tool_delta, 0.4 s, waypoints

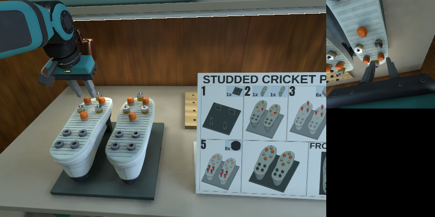R -246 297 550, 3 95 31, -100 0 9, 31. Base. Camera 478, -3 55 83, 100 5 0

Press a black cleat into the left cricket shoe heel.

R463434495501489500500 B500500500
